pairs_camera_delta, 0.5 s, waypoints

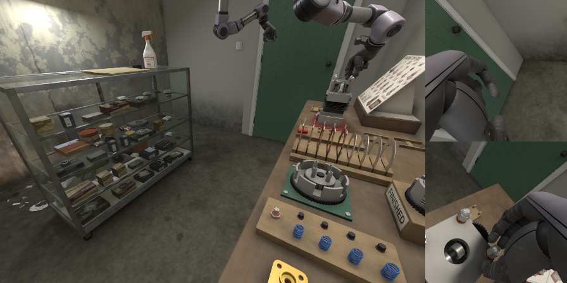R 661 -306 845, 0 89 45, 19 -44 88, 24, tips 15 27 124, 22 66 125, 5 66 125, -11 40 66, -27 38 59. L 426 -750 1339, -1 89 46, -94 14 -30, 13, tips 15 -27 109, 23 -66 110, 5 -43 74, -11 -40 66, -27 -37 59. Base. Camera 1143, 1 -89 -46

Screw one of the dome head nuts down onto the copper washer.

R: position x=+0 y=-3 z=-1 rotation rx=+0.7 ry=-35.7 rz=-17.4 grip=+1 thumb thumb_x=-1 thumb_y=+0 thumb_z=+0 index index_x=+0 index_y=+0 index_z=+1 middle middle_x=+0 middle_y=+1 middle_z=+0 ring ring_x=+0 ring_y=+1 ring_z=+0 little little_x=+0 little_y=+0 little_z=+0 | L: position x=+0 y=+0 z=+1 grip=+1 thumb thumb_x=+0 thumb_y=+0 thumb_z=-1 index index_x=+0 index_y=+0 index_z=+0 middle middle_x=+0 middle_y=+0 middle_z=+0 ring ring_x=+0 ring_y=+0 ring_z=+0 little little_x=+0 little_y=+0 little_z=+0 | base forward=+0 left=+0 turn_left=+0.0
